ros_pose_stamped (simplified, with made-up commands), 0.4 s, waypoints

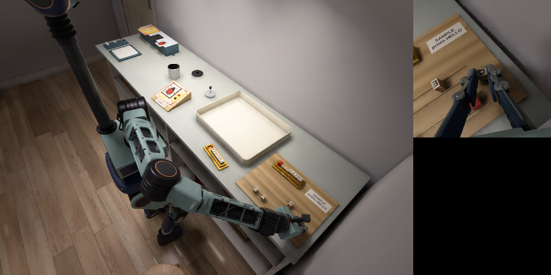R 404 -638 848, 69 -21 -70, -30 -95 -1, 19. Base. Camera -96 -673 1714, 38 54 -75, 83 -55 3
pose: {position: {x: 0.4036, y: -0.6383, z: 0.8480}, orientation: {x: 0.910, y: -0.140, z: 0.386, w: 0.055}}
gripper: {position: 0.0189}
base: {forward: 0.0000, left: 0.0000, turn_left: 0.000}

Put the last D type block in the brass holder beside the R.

pose: {position: {x: 0.3998, y: -0.5990, z: 0.9018}, orientation: {x: 0.905, y: -0.169, z: 0.383, w: 0.074}}
gripper: {position: 0.0113}
base: {forward: 0.0000, left: 0.0001, turn_left: 0.000}
